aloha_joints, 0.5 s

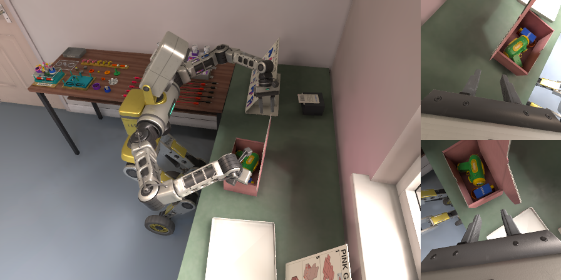R joints 103 64 -82 89 113 -93 -42, 469 -301 985, 13 39 -91, 95 -32 0, 44. L joints 104 40 -91 78 117 -73 -31, 549 130 968, 15 -50 -85, -94 -34 3, 44. Torso joints 284. Base. Camera 529 -945 1942, -17 64 -75, 98 20 -5
[1.810, 0.695, -1.593, 1.365, 2.036, -1.278, -0.549, 0.40, 1.800, 1.124, -1.424, 1.555, 1.965, -1.622, -0.733, 0.40, 0.284, 0.000, 0.000, 0.000]

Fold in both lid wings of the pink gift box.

[1.764, 0.451, -1.504, 0.882, 2.157, -1.566, -1.147, 0.40, 1.851, 0.811, -1.474, 0.951, 1.932, -1.820, -1.233, 0.40, 0.285, 0.000, 0.000, 0.000]
